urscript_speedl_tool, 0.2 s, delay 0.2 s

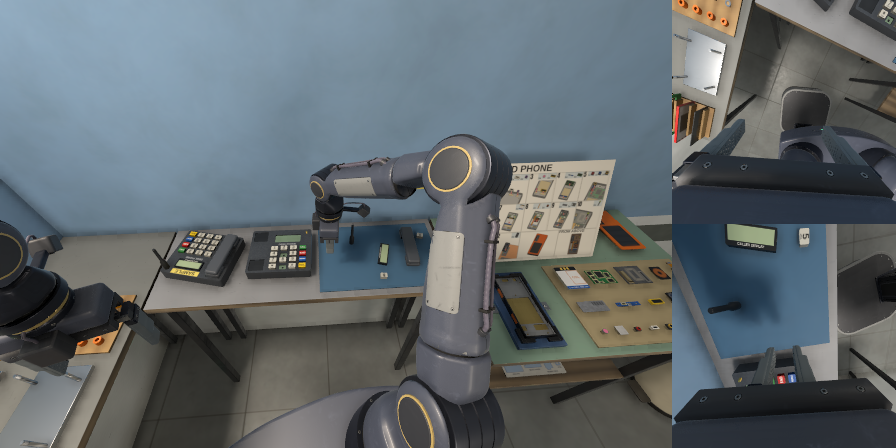R -16 605 500, 0 100 0, -1 0 -100, 25. L -333 413 143, 0 100 0, 93 0 35, 110. Base. Camera 703, 0 72 69, 100 0 0

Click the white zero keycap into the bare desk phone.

speedl(in_tool([0.270, -0.116, 0.003, -0.01, -0.01, 0.18]), a=5) # right
rq_move(198) # right
speedl(in_tool([0.000, 0.000, 0.000, 0.00, 0.00, 0.00]), a=5) # left
rq_move(0) # left
set_base([0.000, 0.000, 0.00])
